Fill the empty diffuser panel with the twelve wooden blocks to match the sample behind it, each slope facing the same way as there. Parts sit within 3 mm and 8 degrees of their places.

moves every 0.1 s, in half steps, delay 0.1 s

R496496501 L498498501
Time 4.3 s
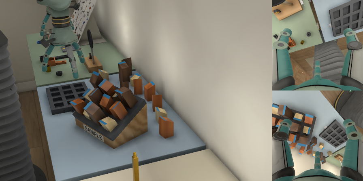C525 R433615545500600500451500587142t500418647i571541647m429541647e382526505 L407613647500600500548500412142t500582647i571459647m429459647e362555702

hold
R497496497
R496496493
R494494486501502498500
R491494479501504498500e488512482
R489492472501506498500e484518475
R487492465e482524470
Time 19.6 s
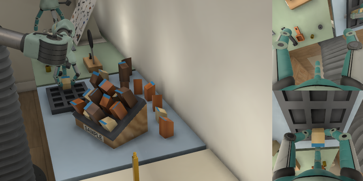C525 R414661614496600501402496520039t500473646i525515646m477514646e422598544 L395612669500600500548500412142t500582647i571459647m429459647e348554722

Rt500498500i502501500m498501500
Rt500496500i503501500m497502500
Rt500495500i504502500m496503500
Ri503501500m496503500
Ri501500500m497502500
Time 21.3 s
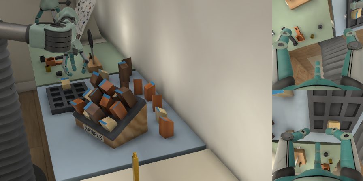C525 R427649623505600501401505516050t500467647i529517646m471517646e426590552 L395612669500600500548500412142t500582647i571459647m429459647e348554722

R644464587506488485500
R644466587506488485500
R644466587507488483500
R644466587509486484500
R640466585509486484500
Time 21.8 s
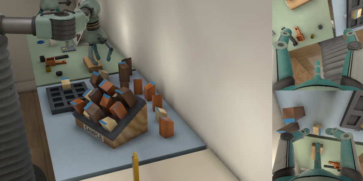C525 R455644640513599506401512508050t500467647i529517646m471517646e427585567 L395612669500600500548500412142t500582647i571459647m429459647e348554722

R635468582509488484500
R613474570506490485500
R589480554505492489500
R555492532
R529506516
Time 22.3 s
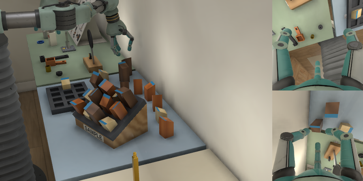C525 R477639655519597511402519502050t500467647i529517646m471517646e425581589 L395612669500600500548500412142t500582647i571459647m429459647e348554722

R509510505
R500510500
hold
R496500499501500498500
hold
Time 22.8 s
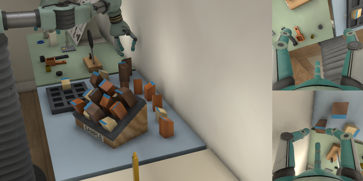C525 R480640656520597512402520501050t500467647i529517646m471517646e423582594 L395612669500600500548500412142t500582647i571459647m429459647e348554722

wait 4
R497496497
R495496495
hold
hold
hold
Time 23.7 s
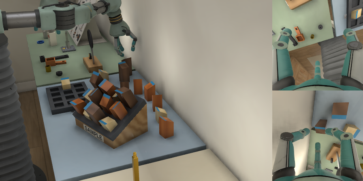C525 R480640656521597512402521501050t500467647i529517646m471517646e423582593 L395612669500600500548500412142t500582647i571459647m429459647e348554722

hold
R496522499
R497546497
R497564497
R496566499t500504500i497498500m503498500
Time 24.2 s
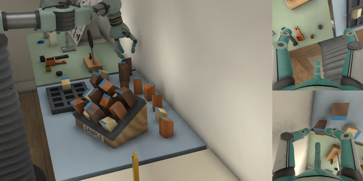C525 R480645655521597512402521501050t500467647i529517646m471517646e423585593 L395612669500600500548500412142t500582647i571459647m429459647e348554722

R496552499t500505500i496498500m504497500
R496538499t500505500i496498500
Rt500505500i496498500m504497500
Rt500502499i498499499m501499499
Rt500504498i495496498m505497498
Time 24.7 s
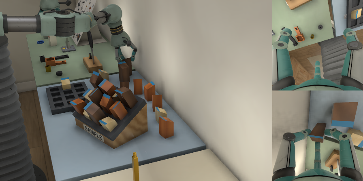C525 R480653656521597512402521501041t500471647i525515647m476514646e422589594 L395612669500600500548500412142t500582647i571459647m429459647e348554722

Rt500505498i494495498m505497498
Rt500506498i494495498m505497498
hold
R496494499i494495498m504498499
R496476499
R493454496502498501500
R472428482501482502500
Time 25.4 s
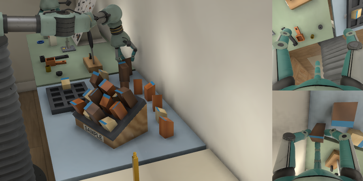C525 R480652656521597512402521501038t500472646i524515646m478513645e422589595 L395612669500600500548500412142t500582647i571459647m429459647e348554722

R446412464503462505500
R413414442502436509500
R386426424501416513500
R369444413498402514500i495494498
R358460408496396515500
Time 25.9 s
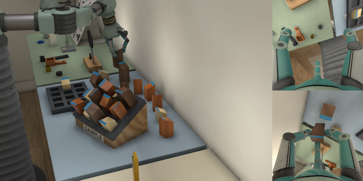C525 R466638646511598519408517465038t500472646i524515646m478513646e427581572 L395612669500600500548500412142t500582647i571459647m429459647e348554722

R353480409493392517500
R351496408493392517500
R353512410491392516500
R358524414490396514500
R379524428491412510500
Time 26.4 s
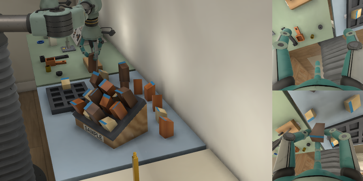C525 R439637629490599514449507414038t500472646i524514646m478513645e427578553 L395612669500600500548500412142t500582647i571459647m429459647e348554722

R406524444492430508500
R441526465495456505500
R468534482
R485534494
R492528498
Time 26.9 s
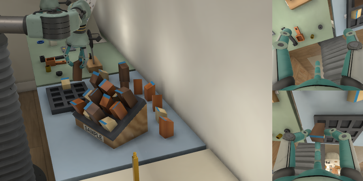C525 R428642621484599506478503403038t500472646i524514646m478513645e426579549 L395612669500600500548500412142t500582647i571459647m429459647e348554722

R496516499499500502500
hold
hold
R498498501
hold
hold
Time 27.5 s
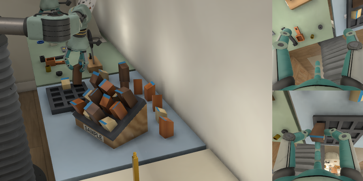C525 R427645621483598506478502402038t500472646i524514646m478513645e426581549 L395612669500600500548500412142t500582647i571459647m429459647e348554722

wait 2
R498496501
Ri495493498m502498499
hold
R498498501
R498498501
hold
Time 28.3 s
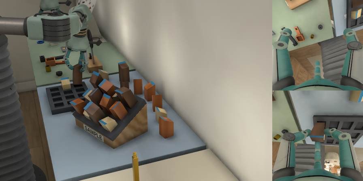C525 R427645621483598506478502402038t500472646i525514646m478512645e426581549 L395612669500600500548500412142t500582647i571459647m429459647e348554722

hold
R497494503489502495500
R495492505481502493500
R494492507479502492500
R495498505
R497508503
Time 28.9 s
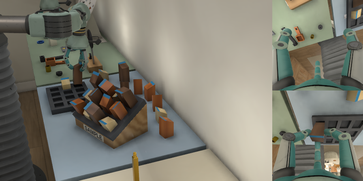C525 R427645622486599499477496403038t500472646i525514646m478512645e427579553 L395612669500600500548500412142t500582647i571459647m429459647e348554722

R498516501
R501514504
R504510509
R500504506505500495500e499520498
R495504496512500493500t500505499i494494497m501498499e495524474
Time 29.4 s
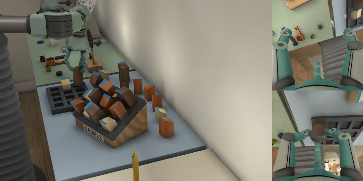C525 R428648623487599497477494403038t500472646i525514646m479512645e427580556 L395612669500600500548500412142t500582647i571459647m429459647e348554722

R486512482525500486500
R482518470534500483500
R483516472529500485500
hold
R494500492509500496500
